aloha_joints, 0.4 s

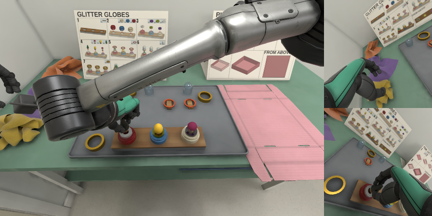R joints 125 0 -103 110 -107 91 -62, 407 109 102, 4 -5 -100, 99 -15 4, 15, tips 15 31 124, 24 61 125, 6 61 126, -10 43 56, -22 42 51. L joints 141 102 -108 127 74 -81 35, 440 400 181, 0 0 -100, -99 -17 0, 39, tips 15 -19 124, 24 -74 125, 6 -74 126, -10 -41 65, -21 -39 59. Torso joints 174. Base. Head 0 35. Camera 180 0 416, 68 0 -74, 0 -100 0
[2.460, 1.781, -1.877, 2.225, 1.299, -1.409, 0.617, 0.41, 0.015, -0.019, 0.124, 0.024, -0.074, 0.125, 0.006, -0.074, 0.126, -0.010, -0.041, 0.065, -0.021, -0.039, 0.059, 2.176, 0.000, -1.795, 1.918, -1.874, 1.585, -1.081, 0.16, 0.015, 0.031, 0.124, 0.024, 0.061, 0.125, 0.006, 0.061, 0.126, -0.010, 0.043, 0.056, -0.022, 0.042, 0.051, 0.174, 0.000, 0.000, 0.000, -0.002, 0.612]

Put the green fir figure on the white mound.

[2.460, 1.782, -1.877, 2.224, 1.300, -1.408, 0.616, 0.41, 0.015, -0.019, 0.124, 0.024, -0.073, 0.125, 0.006, -0.074, 0.126, -0.010, -0.041, 0.066, -0.021, -0.039, 0.059, 2.176, -0.017, -1.803, 1.908, -1.876, 1.593, -1.075, 0.00, 0.015, 0.042, 0.121, 0.023, 0.057, 0.124, 0.006, 0.053, 0.122, -0.010, 0.044, 0.055, -0.021, 0.041, 0.051, 0.175, 0.000, 0.000, 0.000, -0.004, 0.614]
